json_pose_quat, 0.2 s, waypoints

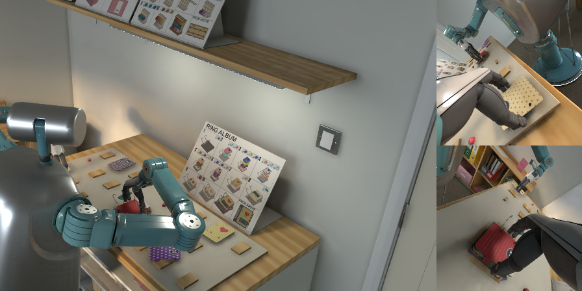R 444 -10 50, 2 0 -100, -2 100 0, 81, tips 16 -2 124, 21 93 125, 4 94 125. L 361 429 27, 0 -1 -100, 1 100 -1, 73, tips 16 -3 125, 21 -91 125, 4 -91 125. Base. Camera -363 -1175 1005, 65 62 -44, 71 -70 8
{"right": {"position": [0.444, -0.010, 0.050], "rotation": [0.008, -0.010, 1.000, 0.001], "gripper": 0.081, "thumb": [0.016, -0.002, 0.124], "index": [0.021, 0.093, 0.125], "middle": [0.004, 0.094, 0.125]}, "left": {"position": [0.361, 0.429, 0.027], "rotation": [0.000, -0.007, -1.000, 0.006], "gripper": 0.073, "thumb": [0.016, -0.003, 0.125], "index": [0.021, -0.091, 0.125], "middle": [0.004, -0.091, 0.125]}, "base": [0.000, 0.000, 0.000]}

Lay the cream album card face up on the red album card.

{"right": {"gripper": 0.083, "index": [0.021, 0.096, 0.125], "middle": [0.004, 0.095, 0.125]}, "left": {"gripper": 0.058, "thumb": [0.015, -0.008, 0.125], "index": [0.021, -0.089, 0.125], "middle": [0.004, -0.089, 0.125]}}
